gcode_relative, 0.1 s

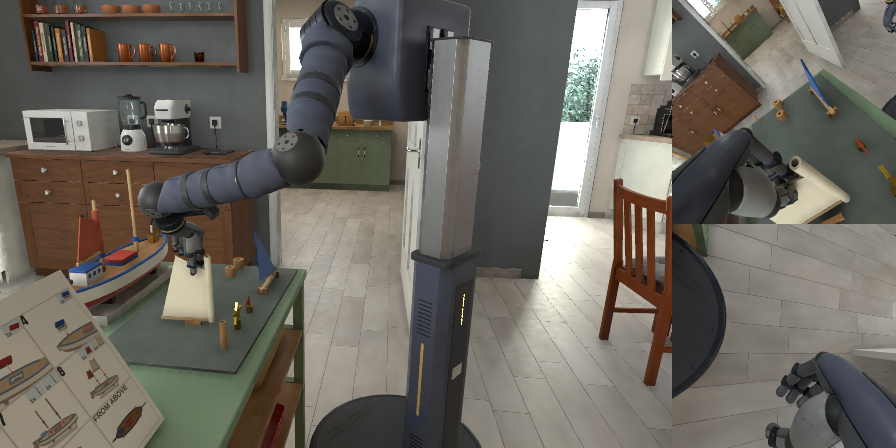R 88 -339 577, -56 -15 -81, 83 -6 -56, 31, tips 15 24 124, 21 70 125, 4 70 125, -12 70 122, -28 73 110. L 267 470 895, 4 -5 -100, -63 77 -7, 0, tips 15 -38 125, 24 -53 127, 6 -53 126, -10 -40 66, -21 -39 60. Base. Camera -662 956 1286, 67 -69 -27, -72 -70 1

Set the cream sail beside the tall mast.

T1 G91 G1 X0.0 Y0.0 Z0.0 A0.0 B0.0 C0.0 S31.1
T2 G91 G1 X0.0 Y-0.1 Z0.7 A0.0 B0.0 C0.0 S0.0
T2 M100 (thumb) 0.5 -4.6 -1.8
T2 M100 (index) -0.5 1.8 -0.4
T2 M100 (middle) 0.0 2.3 -1.0
T2 M100 (ring) 0.0 -0.1 -1.5
T2 M100 (little) 0.5 0.0 -1.1
